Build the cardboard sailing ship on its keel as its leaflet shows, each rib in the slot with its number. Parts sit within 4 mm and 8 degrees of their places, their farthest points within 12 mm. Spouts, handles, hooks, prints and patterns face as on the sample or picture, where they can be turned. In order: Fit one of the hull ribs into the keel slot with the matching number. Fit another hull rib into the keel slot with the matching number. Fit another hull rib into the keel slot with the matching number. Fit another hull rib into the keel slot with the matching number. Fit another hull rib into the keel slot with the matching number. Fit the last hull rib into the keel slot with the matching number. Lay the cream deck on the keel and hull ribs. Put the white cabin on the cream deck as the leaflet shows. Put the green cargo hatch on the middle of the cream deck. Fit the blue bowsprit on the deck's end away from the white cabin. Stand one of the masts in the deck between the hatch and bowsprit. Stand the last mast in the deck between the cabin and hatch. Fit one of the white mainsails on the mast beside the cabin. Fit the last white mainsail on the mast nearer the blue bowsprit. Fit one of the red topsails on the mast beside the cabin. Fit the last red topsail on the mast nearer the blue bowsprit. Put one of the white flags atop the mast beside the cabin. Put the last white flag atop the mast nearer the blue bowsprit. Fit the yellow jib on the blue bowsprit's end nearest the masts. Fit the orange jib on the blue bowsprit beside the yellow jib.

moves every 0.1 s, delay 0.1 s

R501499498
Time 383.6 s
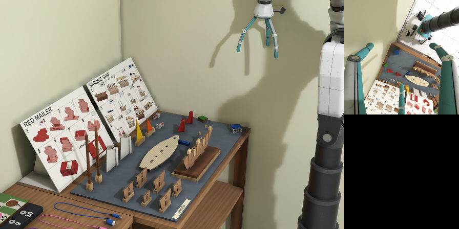C524 R598675806500600500454500411175t500404700i583548700m417548700e636561733

R501502498t500506500i495497500m505497500
R501506499t500512500i490494500m510494500
R501508499t500512500i490494500m510494500
Rt500511500i491495500m509495500
Rt500511500i490495500m510495500
Rt500511500i491495500m509495500
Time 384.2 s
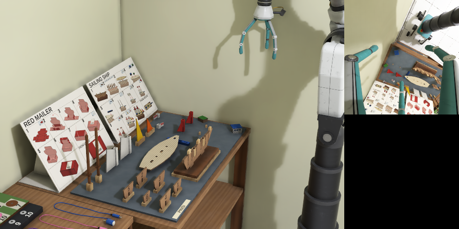C524 R598678806500600500453500411151t500419700i571541700m429541700e636561734

Rt500511500i491495500m509495500
Rt500511500i491494500m509494500
Rt500511500i491494500m509494500
Rt500511500i490494500m510494500
Rt500511500i490495500m510495500 B500500501
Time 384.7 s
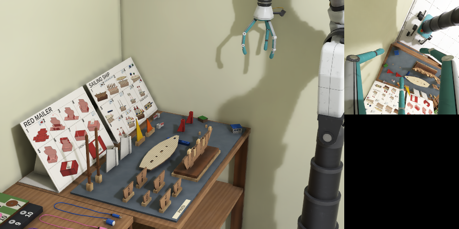C524 R598678806500600500454500411114t500438700i556532700m444532700e635561734

Rt500511500i490495500m510495500 B500503505
Rt500512500i490494500m510494500 B501507513
R499499497t500512500i490494500m510494500 B502512523
Rt500512500i490494500m510494500 B502517533
Rt500512500i489494500m511494500 B502522541
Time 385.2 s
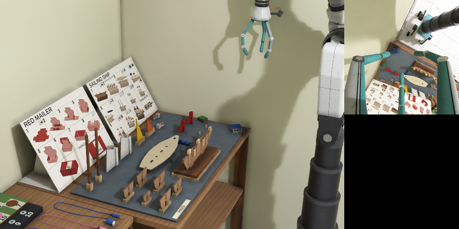C524 R594678802500600499457499410077t500457700i540523700m460523700e633561730

Rt500512500i489494500m511494500 B502526549
Rt500513500i489494500m511494500 B502530556
Rt500512500i489494500m511494500 B503533563
Rt500506500i490494500m510494500 B503535568
Rt500504500i495497500m505497500 B503538573
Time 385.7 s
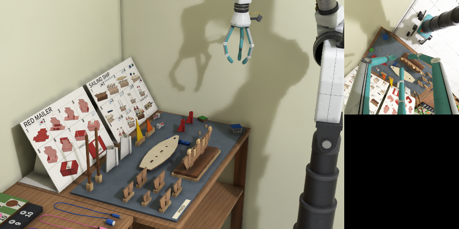C524 R568678775500600500475500403037t500477700i523513700m477513700e621562712

Rt500505499i496497499m504497499 B502540577
Rt500501500i499499500m501499500 B502541580
B502542581
Rt500498500 B503543581
B503542580
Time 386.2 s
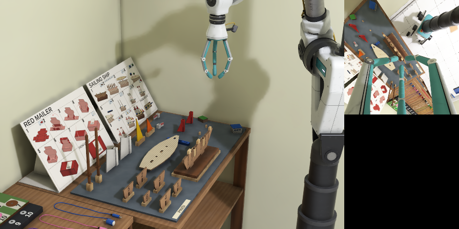C524 R542678728500600500504500400025t500482700i516509700m484509700e611562683

B502541579
B502539576
B503537572
B503535567
B502532562
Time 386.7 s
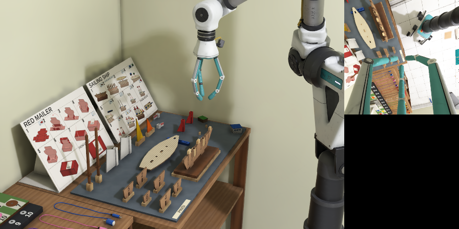C524 R531678675500600500533500406025t500481699i516509700m484509700e609561653

B502529555
B502525547
B502521539
B501516531
B501511522
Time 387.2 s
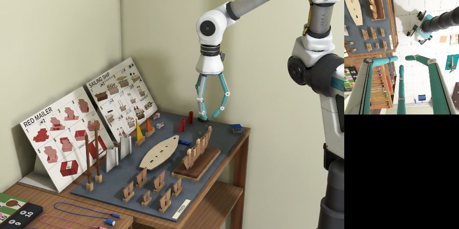C524 R532678638500600500551500414025t500481699i516509700m484509700e612561632

B501506512
hold
hold
hold
hold
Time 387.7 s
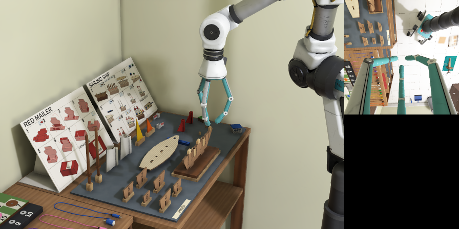C524 R533678630500600500555500416025t500481699i516509700m484509700e614561628

hold
hold
hold
hold
hold
